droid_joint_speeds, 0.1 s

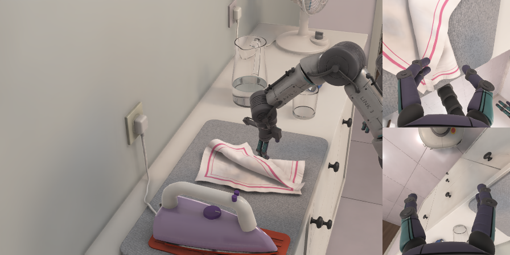R joints 142 -5 50 100 -32 -55 -25, 274 26 934, 0 0 -100, 0 100 0, 83, tips 0 -50 96, 8 49 97, -8 49 97. L joints 144 14 -35 99 44 -51 48, 336 326 912, 24 -30 -92, 37 -85 37, 46, tips 0 29 96, 8 -28 97, -8 -28 97. Torso joints 258. Camera -718 970 1760, 78 -31 -54, -39 -92 -4

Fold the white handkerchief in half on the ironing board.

[0.00, 0.00, 0.00, 0.00, 0.00, 0.00, 0.00, 0.00, 0.000, 0.000, 0.000, 0.000, 0.000, 0.000, 0.000, 0.000, 0.000, -0.52, -0.19, 0.09, -0.87, -0.31, -0.32, 0.19, 0.44, 0.000, 0.000, 0.000, 0.000, 0.000, 0.000, 0.000, 0.000, 0.000, 0.000]
